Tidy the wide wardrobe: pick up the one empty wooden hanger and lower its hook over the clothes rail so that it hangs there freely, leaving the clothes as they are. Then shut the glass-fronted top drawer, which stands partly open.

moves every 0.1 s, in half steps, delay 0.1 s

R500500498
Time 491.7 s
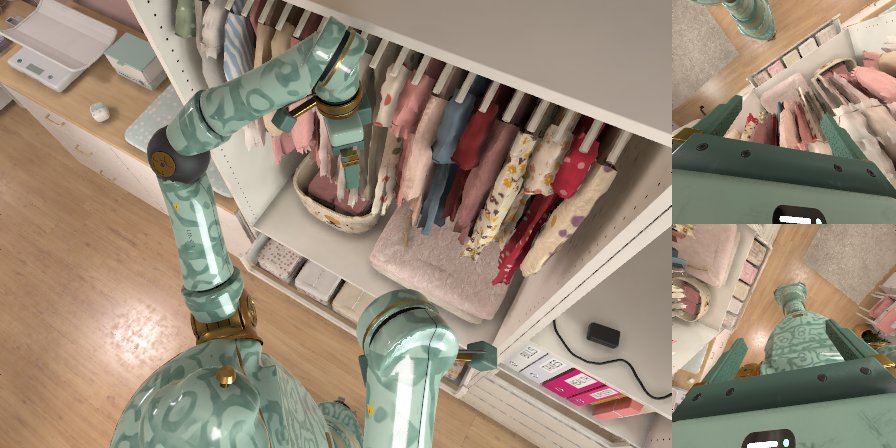C563 R509663277500600500521500402110e496640213 L493663367500600499478501598110e430643358

R498498484502500502500 L496512491502506498500
R499498459507502503500 L492532475503514493494
R497498433512504506500 L490550463505522487500
R497498413516506509500 L490564457507526484496
R493496405523506509500 L497568462506530482500
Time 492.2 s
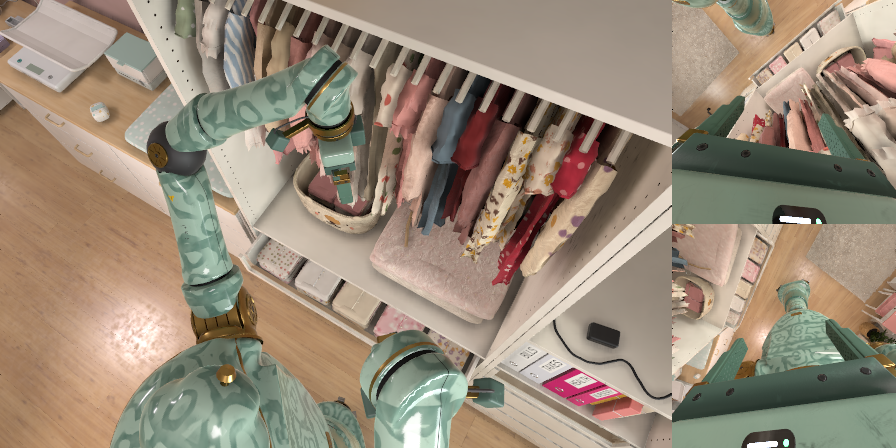C563 R508663268497600506519507402110e500640202 L491672363507600502490499599100e426650365

R489494408525504509500 L506568472506532480495
R487494423520502508500 L513566485506534480500
R486494446515500505500 L519564494506532482497
R487496472509500502500 L524564505508532482500
R494498491502500502500 L525562513508532480495e503580538
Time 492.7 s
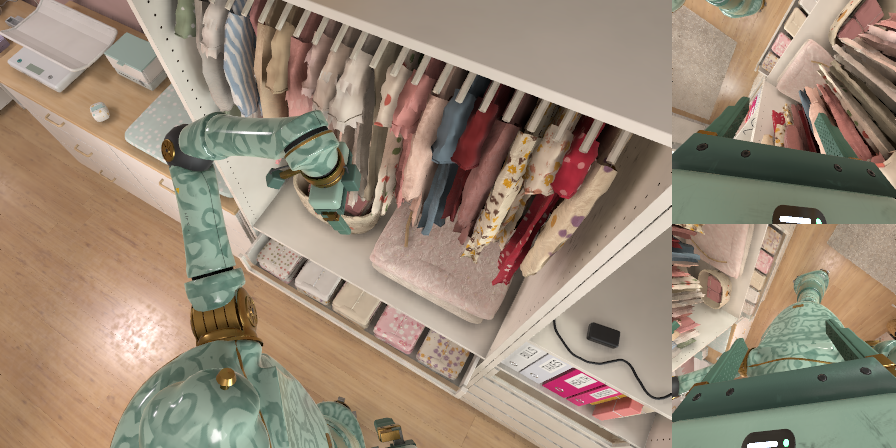C563 R506662248493597525516526405110e507647174 L494689357525597504518491598092e422668379

L529562518508532480500
L532564522508532480496
L532566522508532482500
L530566522508532480496
L523572521510530479500
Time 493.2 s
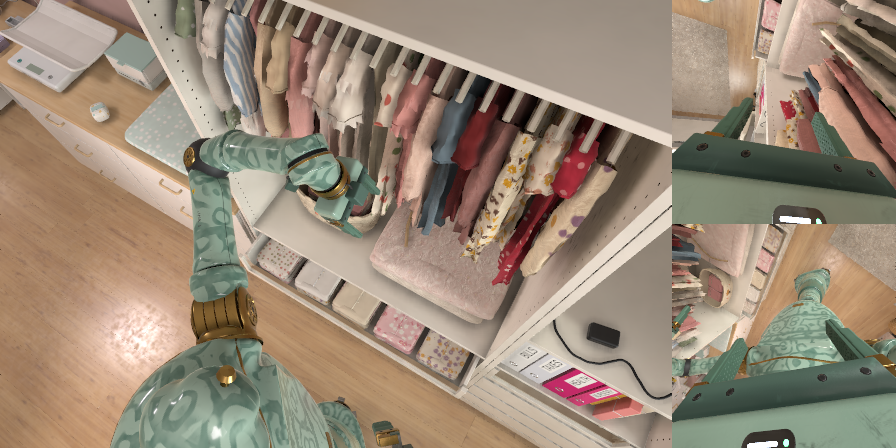C563 R505662248492596525516526405110e507648172 L502707362543590501543479588079e422691387

L519578518510530479496
L511584514510530481500e501648487
L504594509510530481496e483648469
L492598508512530479500e461644447
L479600509512528479496
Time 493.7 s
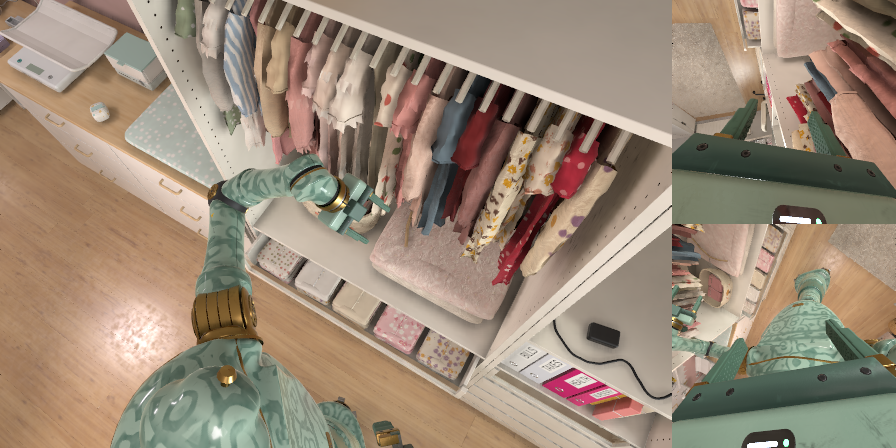C563 R505662248492596525516526405110e507648172 L506729365559581493560462570071e422728386

L471596519516526480500
L469592534520524479496
L472588539522520481500
L475586534525518482496
L481580527529518483500
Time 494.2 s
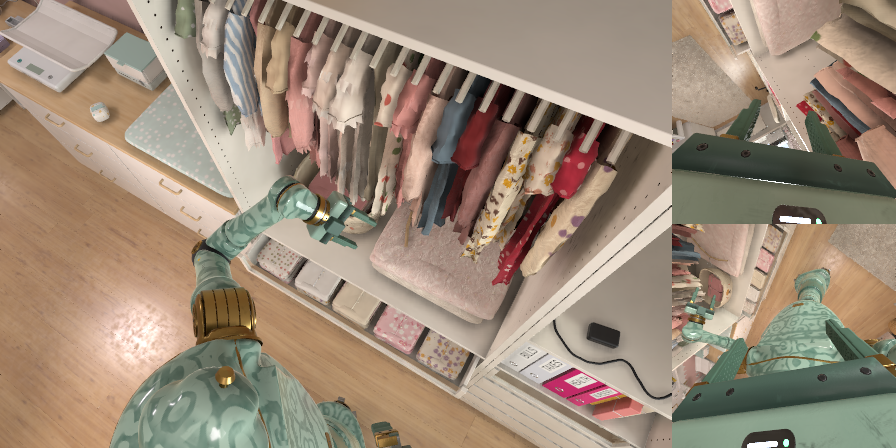C563 R505662248492596525516526405110e507648172 L499754373572569491564440548059e406757364

L484576518532516487496
L486572511534514488500
L490566509535512490496
L494560508535510490500
L495556507537508492497
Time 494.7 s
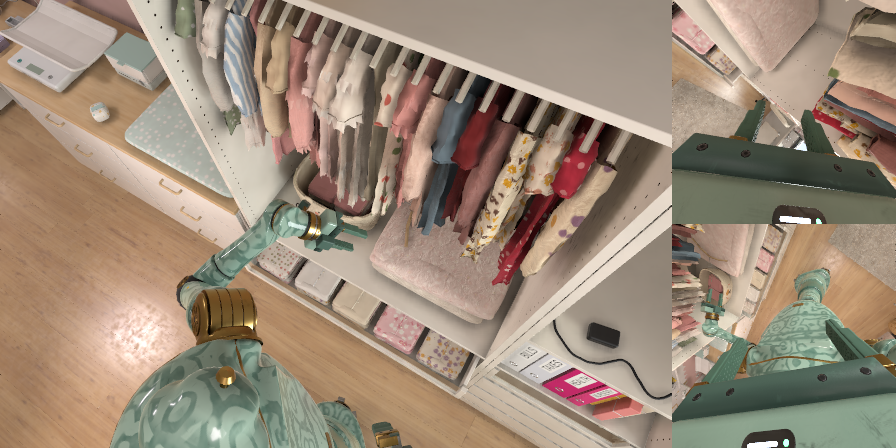C563 R505662248492596525516526405110e507648172 L495773377579561500560423519051e396767344

L495552507537506492500
L495546507537506494500
L495542507537504494500
L498540509538502495500
L498534511538502495500
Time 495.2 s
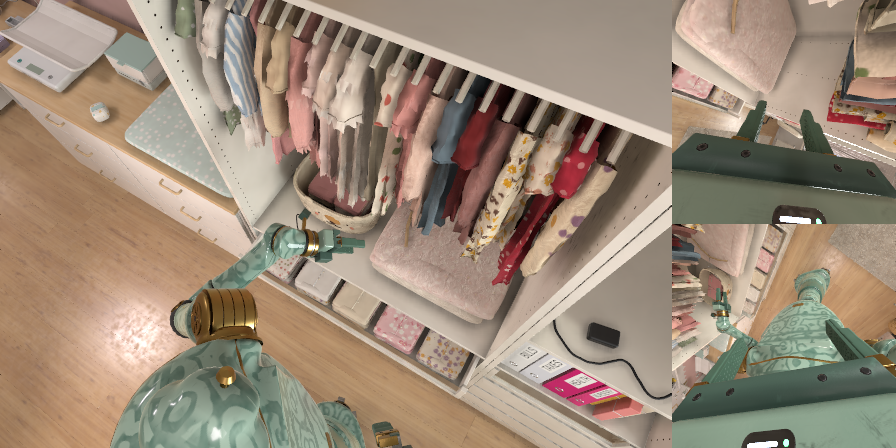C563 R505662248492596525516526405110e507648172 L494787379583553515555417488048e392770329

L497532513538502495500
L497530513538500495500
L497526515538500495500
L498522517538500495500
L497520521536498496500
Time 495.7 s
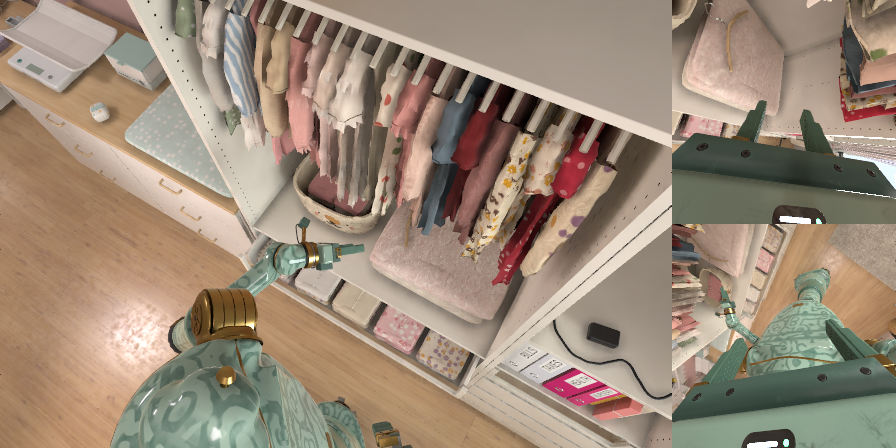C563 R505662248492596525516526405110e507648172 L494794382586542530551425459048e392772319

L495518524536498496500
L496516526538498495500
L498512525538500495500
L498510527536498496500e466460577
L496510526530498497500e467448598
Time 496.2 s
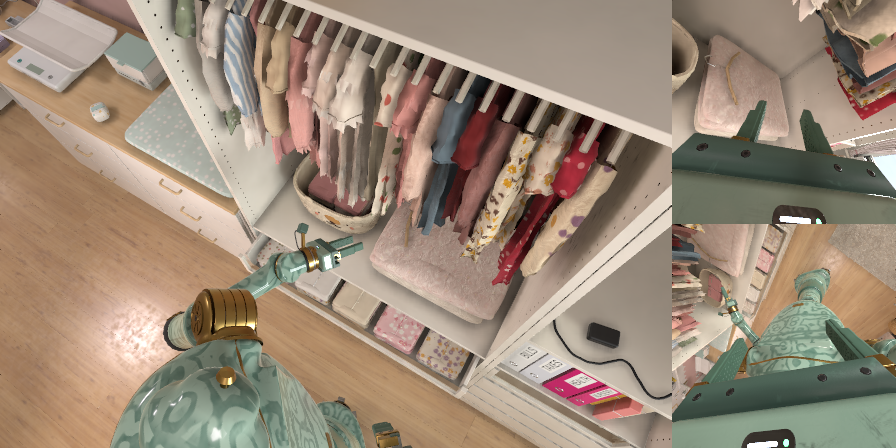C563 R505662248492596525516526405110e507648172 L493799388587526543549441436048e390770322

L496506519522498499500e479450589
L496502511514498499500e492468557
Le497486523
hold
hold
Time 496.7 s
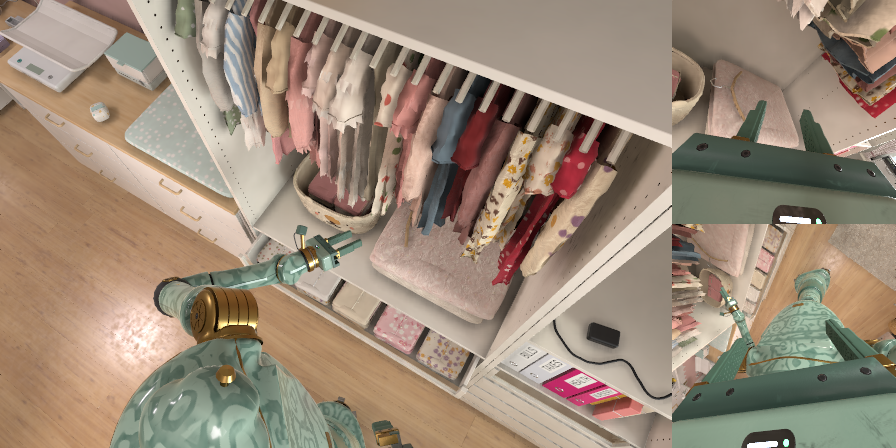C563 R505662248492596525516526405110e507648172 L492800392586518547550451429048e385760340

hold
hold
L500500502
R500498500
R500498500 L500498500
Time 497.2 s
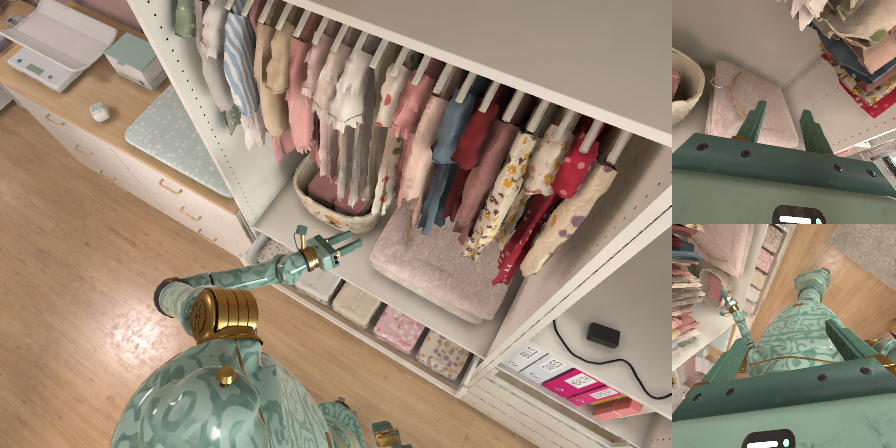C563 R505662248492596525516526405110e507647172 L492800392586518547550450429048e385760340

L500498500
hold
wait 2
R500506500e505510503 L500506500e499504504
R500518498e509524504 L500518500e498512509
R500532500e510540506 L500532500e498526511
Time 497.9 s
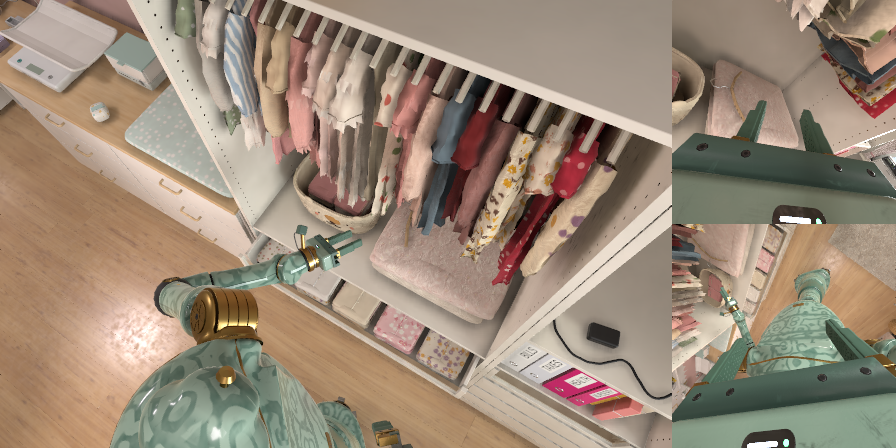C563 R505662248492596525516526405110e508648173 L493800392586518547550450429048e385761340

R500542500e509548504 L500542500e498534511
R500552500e513554503 L500552500e501538512
R500552500e513552501 L500554500e503538512
R500548498e508548500 L500548498e502538508
R500542498e504544501 L500542498e499538504
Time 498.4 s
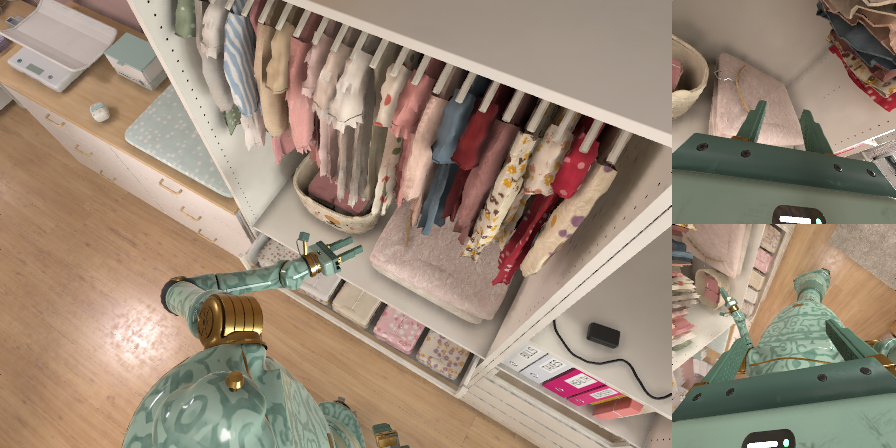C563 R505674248492596525516526405110e511661173 L493812392586518547550451429048e385769343

R500540498e503544503 L498540500e498540502
R500542500e503546503 L498542500e498542502
R500542500e503546503 L500542500e500542502
R498542500e503544503 L500542500e500542502
R500542500e502544502 L500540500e500540502
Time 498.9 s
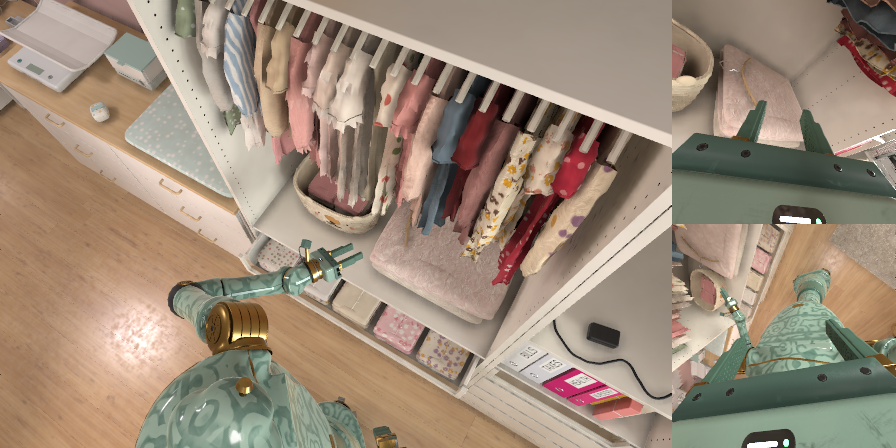C563 R505685248492596525516526405110e512673174 L492824392586518547550451429048e385780344

R500544500e504544501 L500542500e500540502
R500540500e502542502 L500542498e500540502
R500540500e502542502 L500542500e500540502
R500540500e502542502 L500540500e498540502
R500540498e503544503 L500538500e498540502
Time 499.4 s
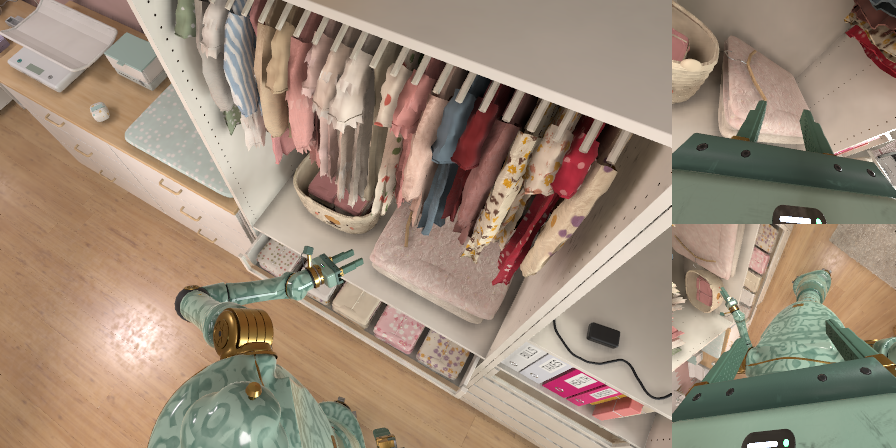C563 R505696248492596525516526405110e513684174 L492835392586518547550451429048e385791345

R500532498e499540504 L500532498e496540499
R498522500e497528505 L500522500e495530497
Re499512504
hold
hold
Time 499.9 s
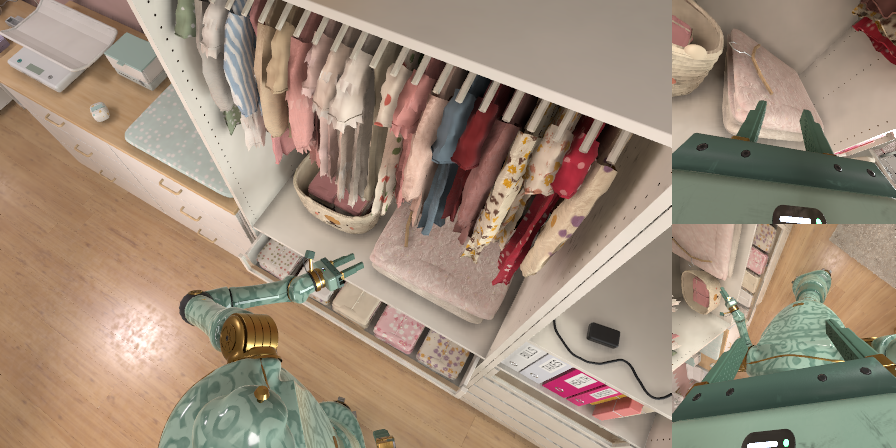C563 R505703248492596525516526405110e512693175 L493842392586518547550451429048e385799345

hold
hold
L503504514506494501500
L509506531515488503500
L518510543522480505500
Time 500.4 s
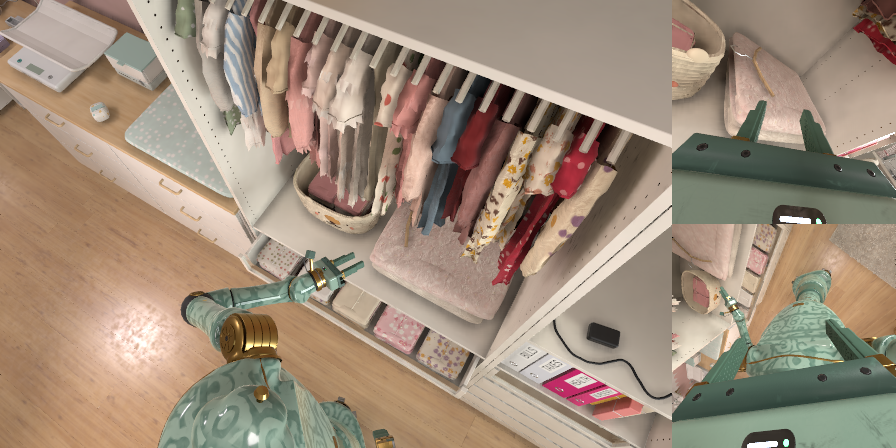C563 R505703248492596525516526405110e513693175 L493842394585517550552453429048e386800344

L529510547524474507500
L543512544525470509500
L554512539522470514500
L567512532516468517500
L578514527510468518500
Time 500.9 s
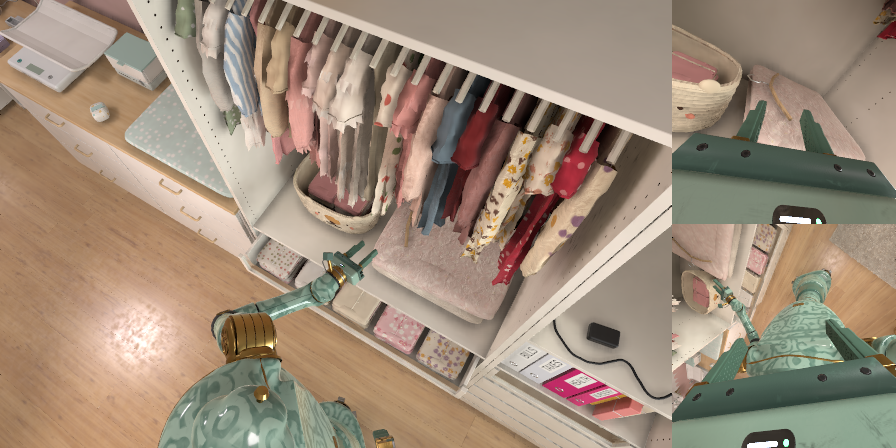C563 R505703248492596525516526405110e513693175 L504845405569511571571473435048e402816336

L583518524503468522500
L581520521497468523500
L572522520491470523500
R500500498 L560522519486472522500
L543520517484478518500
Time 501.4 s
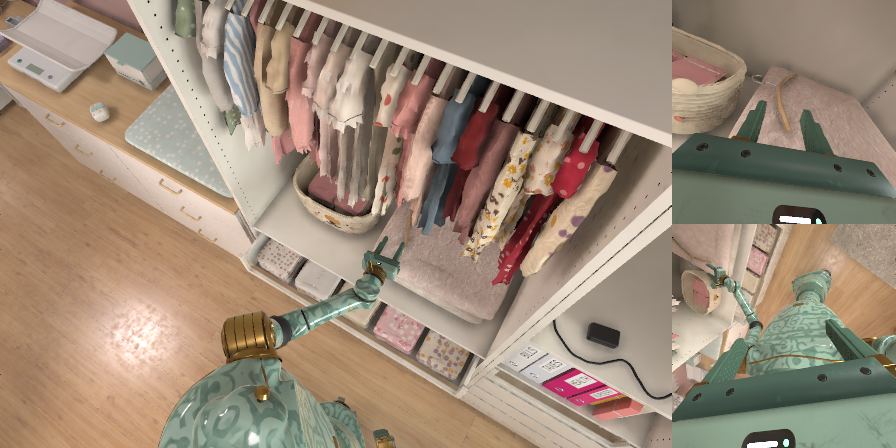C563 R505703248492596525516526405110e513693175 L525850411544522587590488457048e433824333

L528520516485482514500
L518518516486486511500
L514518515486488511500
L510518518486488511500
L508518519486488509500
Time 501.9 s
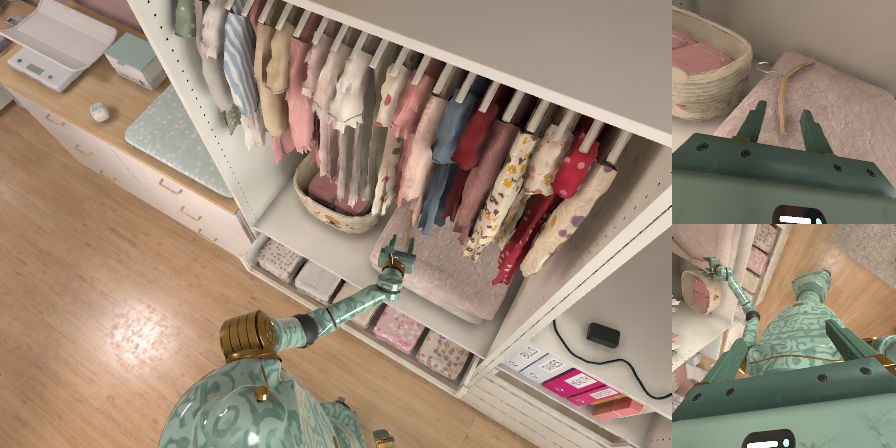C563 R505703248492596525516526405110e513693175 L531856415528538588596496472048e452822333

L504516518486490509500
L501514514487492507500
L500508508
L501502504498498500500
hold
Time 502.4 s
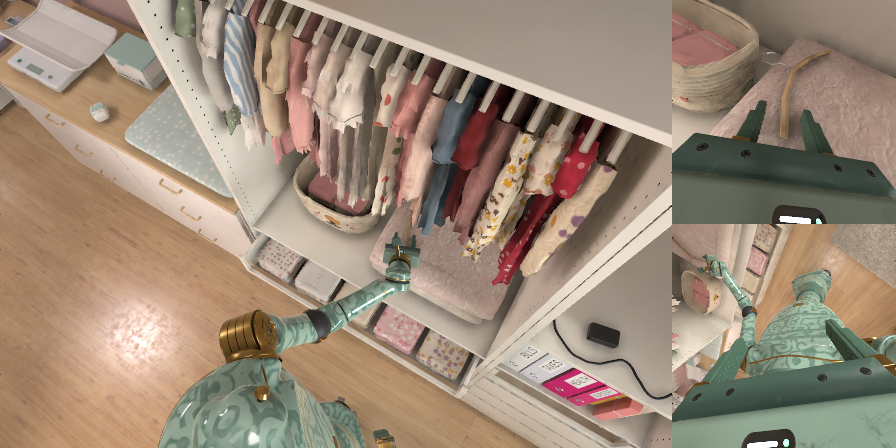C563 R505703248492596525516526405110e513693175 L533859419519547586598500479048e461819335

hold
hold
hold
L498498498
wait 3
L502502498
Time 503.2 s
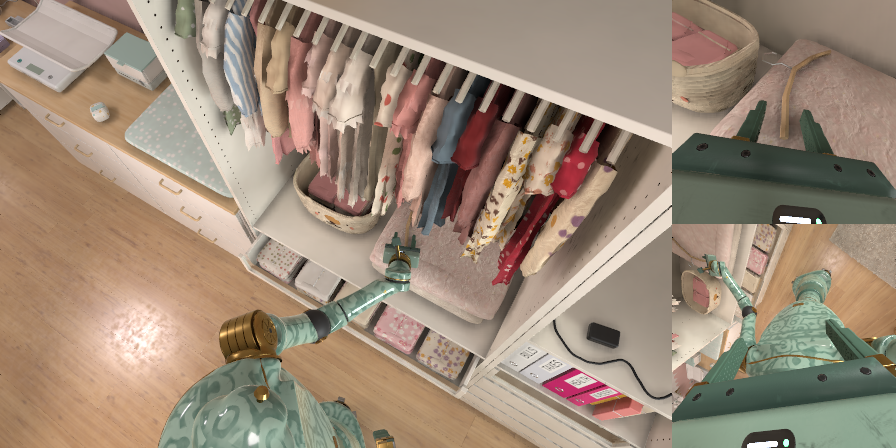C563 R505703248492596525516526405110e513693175 L533859419519547586598500479048e461819335

L501504496
L503506495
L503508495
L503508495
L503510495
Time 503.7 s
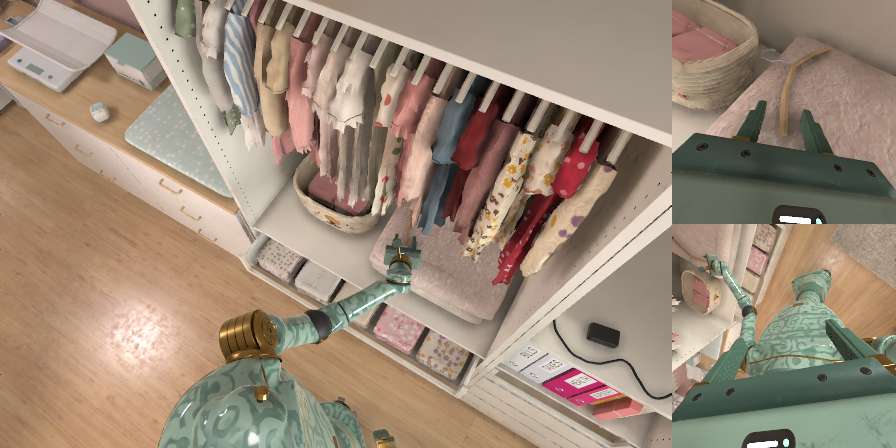C563 R505703248492596525516526405110e513693175 L533860418519547586598500479048e462818335

L503508495
L501508496
L501510496
L500510498
L500510500
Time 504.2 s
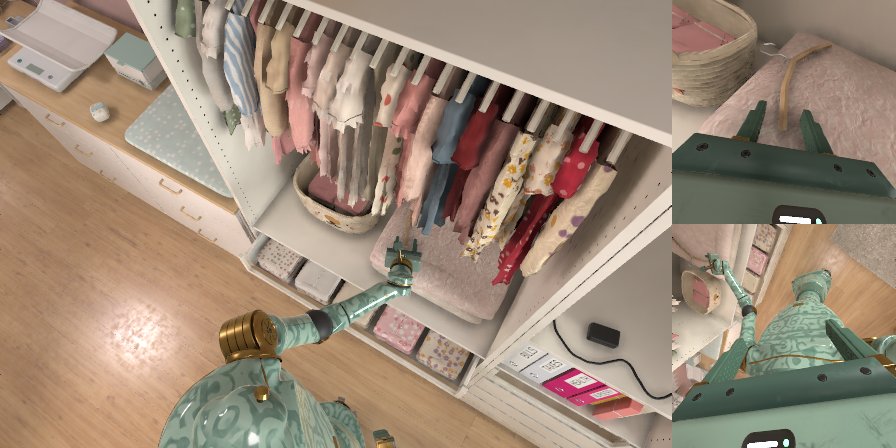C563 R505703248492596525516526405110e513693175 L534863417519547586598499479048e463818335

L498510500
L500510500
L500510500
L498498500
hold
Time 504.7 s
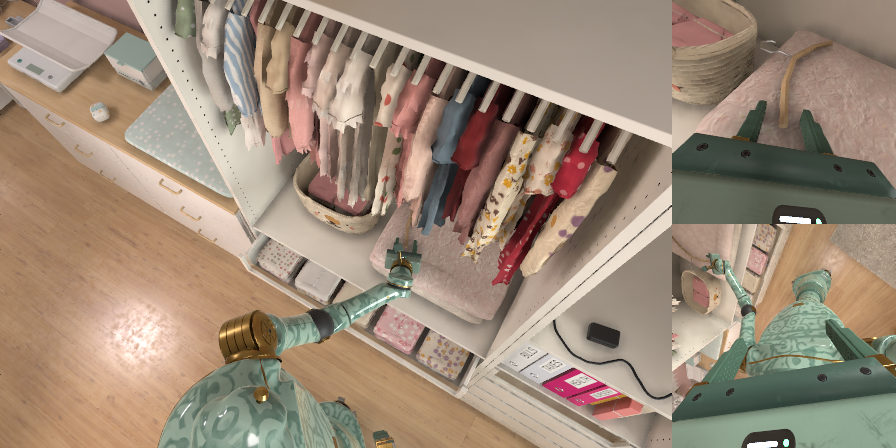C563 R505703248492596525516526405110e513693175 L534865417519547586598500479048e464818335

hold
L500498500
hold
hold
L500500500500500500460
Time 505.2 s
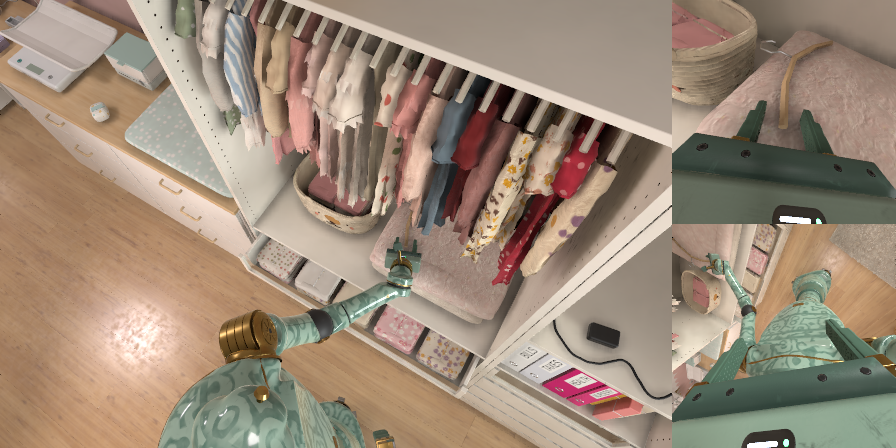C563 R505703248492596525516526405110e513693175 L534864417519547586598500479048e463818335

L500500500500500500460
L500500500500500500463
hold
L500498498
L500494498
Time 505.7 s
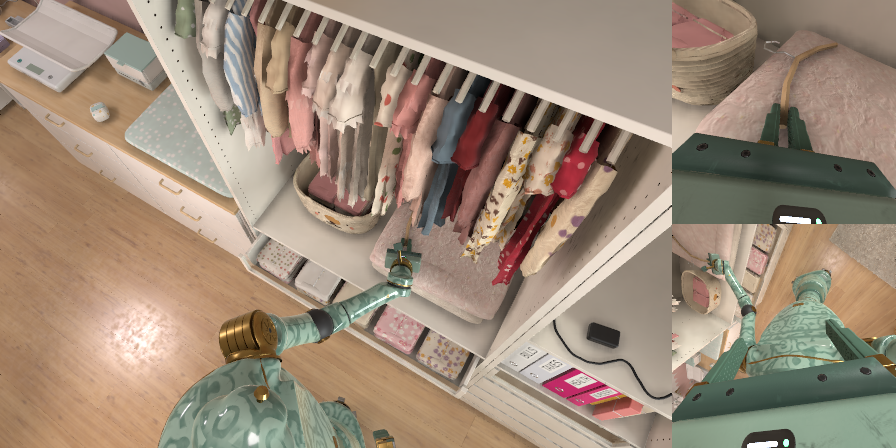C563 R505703248492596525516526405110e513693175 L534864417519547586598500479012e463818335

L498490500
L498482500
L498478500
L500474498
L500474498
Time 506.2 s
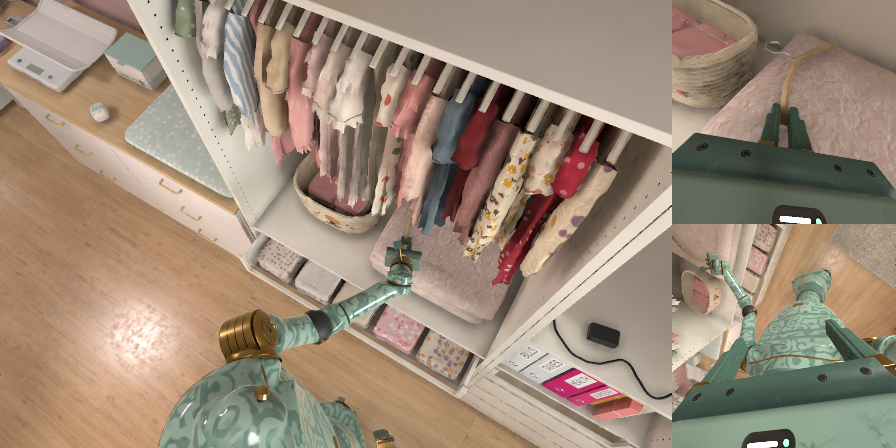C563 R505703248492596525516526405110e513693175 L534861417519547586598500479012e462818335

L500478500
L500486500
L500492500
hold
hold
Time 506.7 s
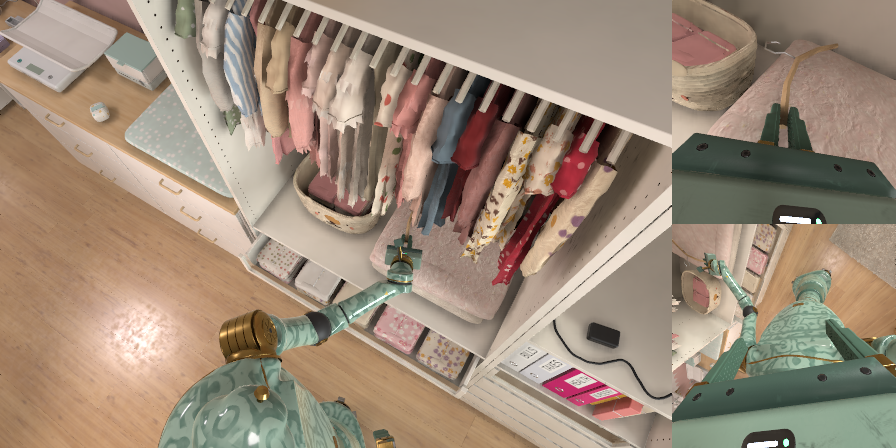C563 R505703248492596525516526405110e513693175 L534857417519547586598500479012e462819334

L501492485497512495500
L502486471491524490500
L500482457486534485500
L501478449483538481500
L502478444483540479500
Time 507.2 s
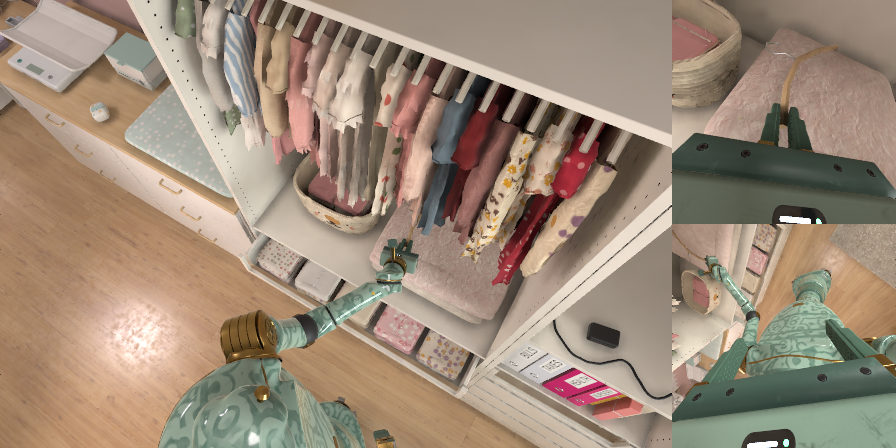C563 R505703248492596525516526405110e513693175 L534854410538552577592490462012e452822333

L503478442483542479500
L503480440483542477500
L502480438481542478500
L499482434481542478500
L497482433479542480500e426458562
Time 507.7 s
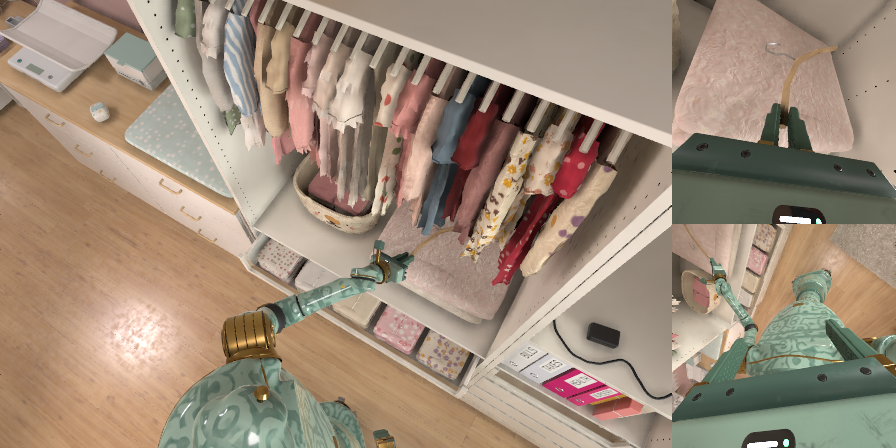C563 R505703248492596525516526405110e513693175 L534849395571552548569466436012e430821341

L497482431479540480500
L497480431479540478500
L495480431479540478500
L492478430477542479500
L490476428477540479500
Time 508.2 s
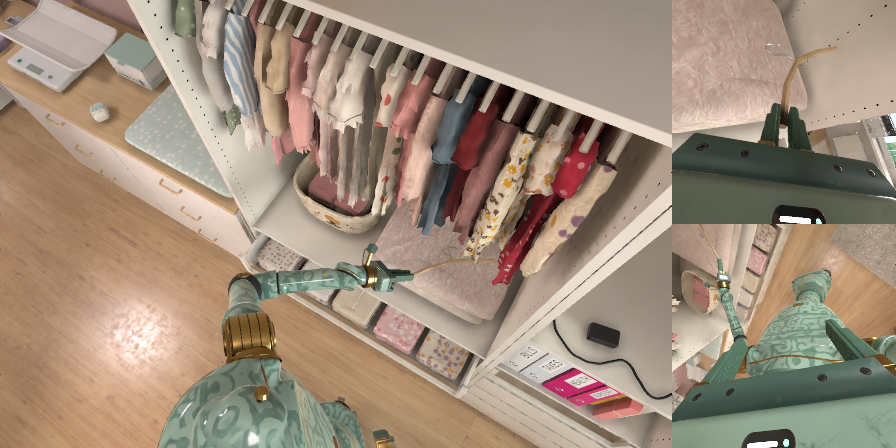C563 R505703248492596525516526405110e513693175 L533844377590542510535443426012e414807359

L488476431477538479500
L487474433475538479500
L483468436475538479500
L481464435475538481500
L481462433475540481500
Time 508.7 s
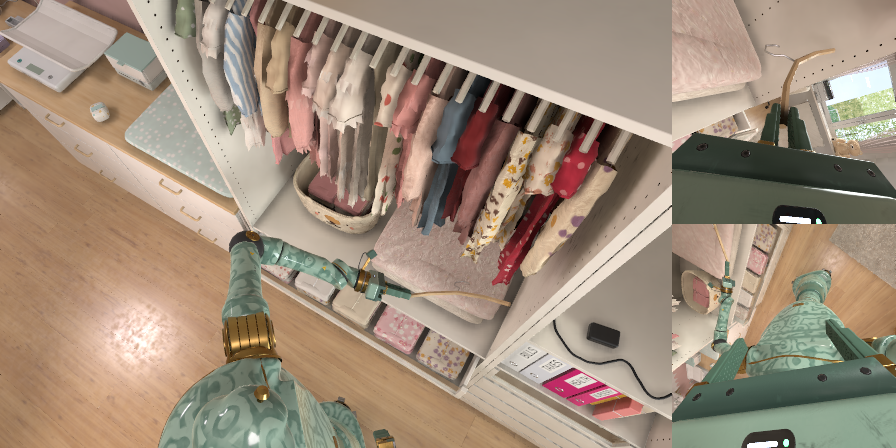C563 R505703248492596525516526405110e513693175 L530837360594521472498424435012e420782380

L480458431473538480500
L478454431473538480500
L478450431473538480500
L479448433471538480500
L480444437471536480500
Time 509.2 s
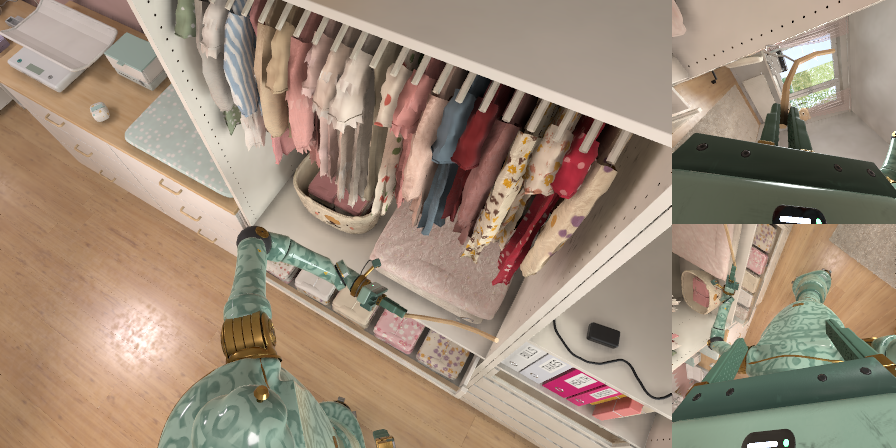C563 R505703248492596525516526405110e513693175 L525825342580495440465415461012e425780382

L478440437471536480500
L476436438469536480500
L476432440469534482500e525518494
L477426444469534482500
L476422448467534483500
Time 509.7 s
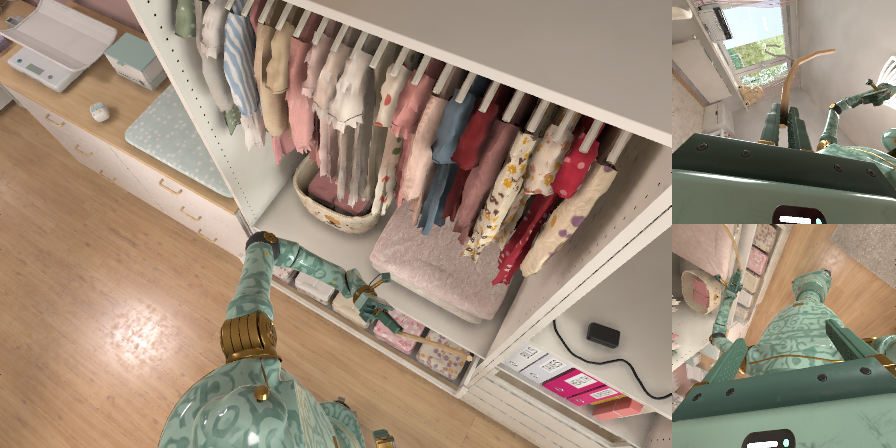C563 R505703248492596525516526405110e513693175 L519809326556465425445417498012e430785381

L477416452467534483500
L476412456467532483500
L476408466466532485500
L477406479464532486500
L480402492464532486500e529508493
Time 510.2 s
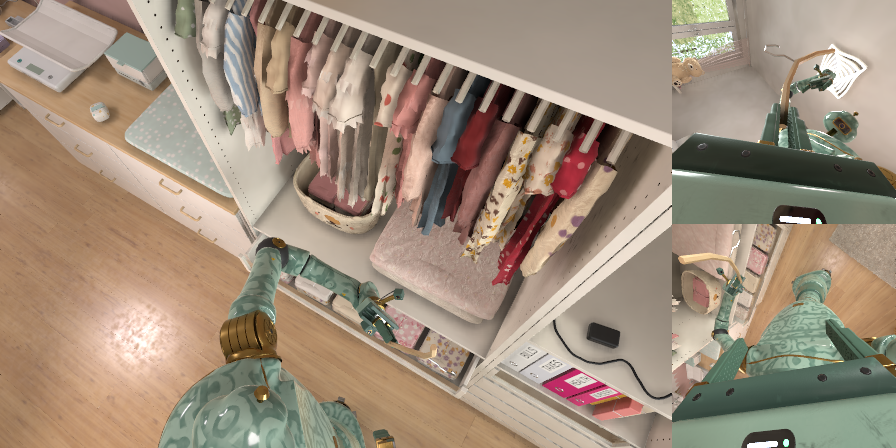C563 R505703248492596525516526405110e513693175 L513786315526436428440431540012e436790378

L480402501464530488500
L479400505464530488500
L478400503464530488500
L478398503462530488500
L480398502463530490500e536510488
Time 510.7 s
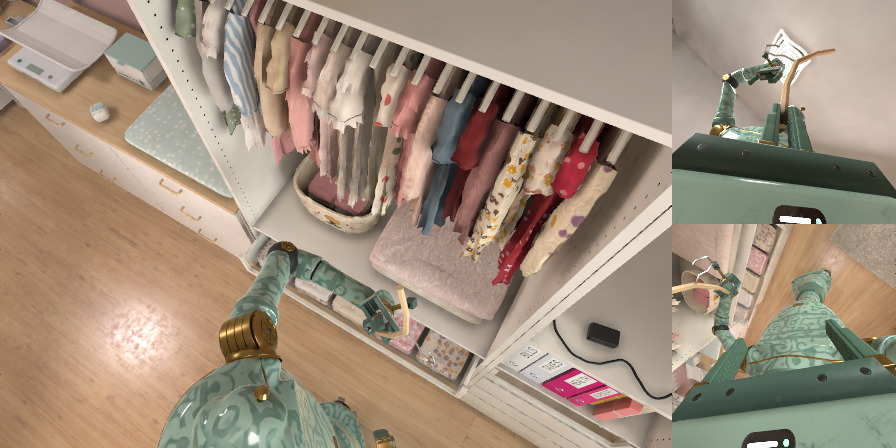C563 R505703248492596525516526405110e513693175 L507759315500414450449457575012e443792376

L480398504463530490500e542508486
L480398504463528490500e547510481
L482398504463528490500e552512476
L483396506463528490500e561510472
L483394506461528492500e568508466
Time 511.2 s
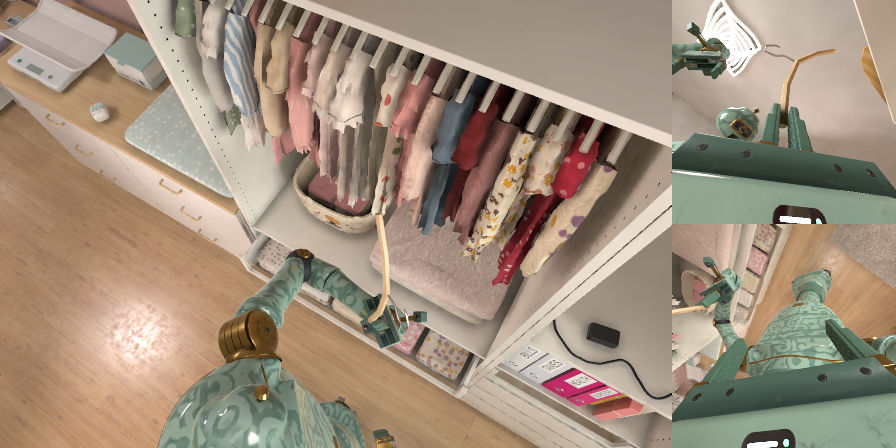C563 R505703248492596525516526405110e513693175 L503732317482403485470491595012e455795371

L485394507461528492500e577504460
L488396509462528494500e585498452
L490396510462528494500e593490442
L492396512462526494500e599480432
L495394515462526494500e604466423
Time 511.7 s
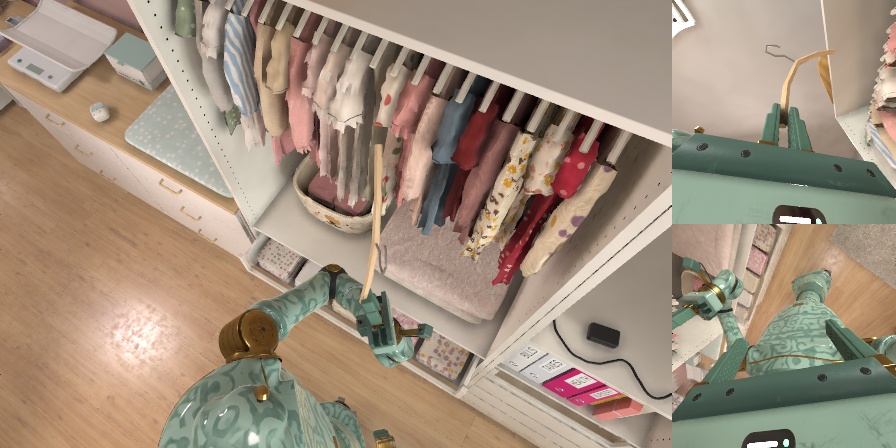C563 R505703248492596525516526405110e513693175 L499704320476406526496527596012e476796359

L498396519462526496500e602452415
L501396522462526496500e596436408
L504398528461526499500e587422406
L507402531461526499500e575410407
L512412534465524500500e558408419
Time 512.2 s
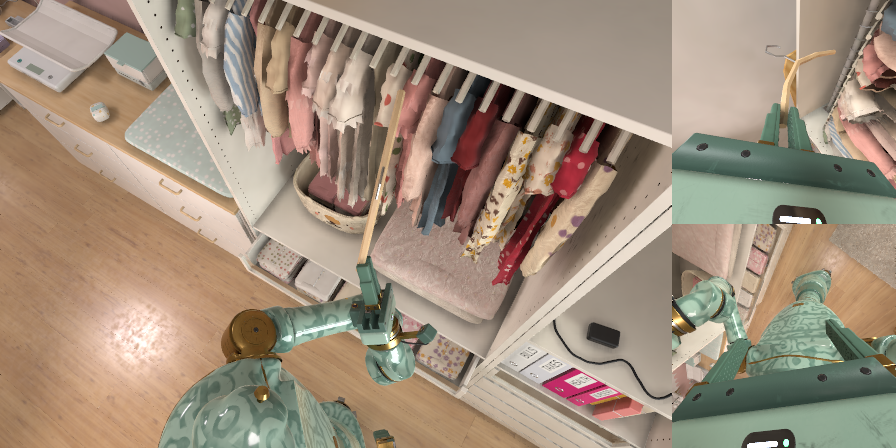C563 R505703248492596525516526405110e513693175 L500677326483423562519559578012e502781336

L514422534469522501500e540410433
L514434534474518502500
L514444534478516501500
L515452529480514502500
L514460526484512502500
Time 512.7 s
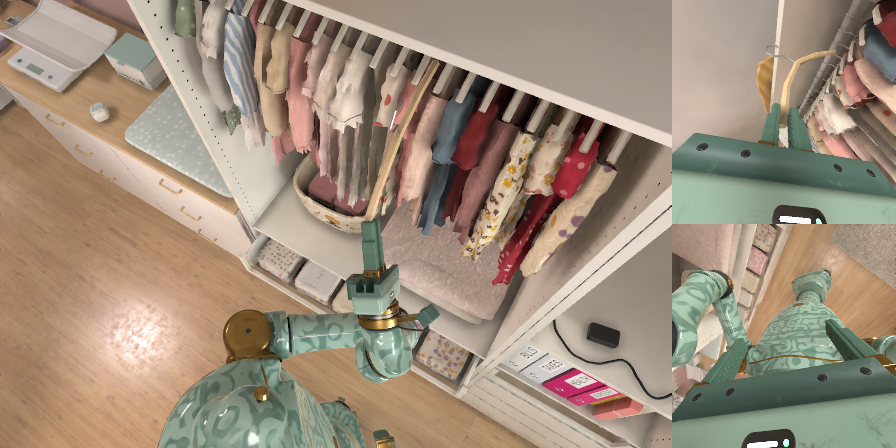C563 R505703248492596525516526405110e513693175 L503659335496442582532577556012e513759319

L508476517
L501492506498502500500
hold
hold
L515494521496502501500
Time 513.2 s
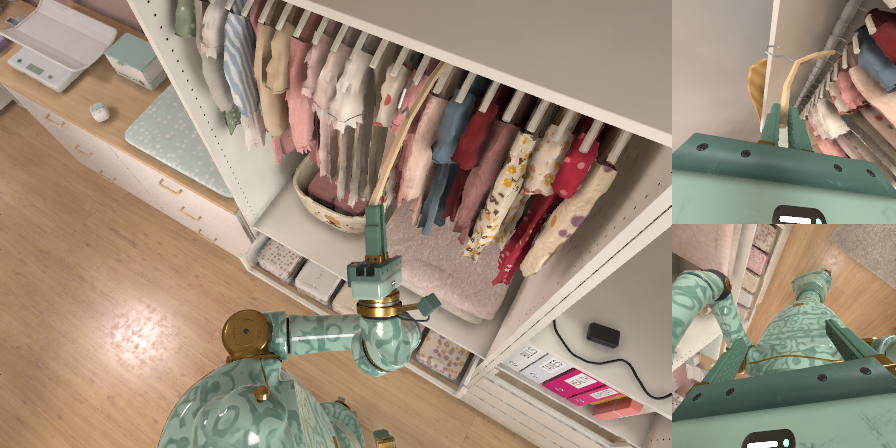C563 R505703248492596525516526405110e513693175 L505655337500447585533580550012e513751315

L532490542495504503500
L544488560493506506500
L549486569491506506500
L547480569486506509500
L542474560482504512500e495450513
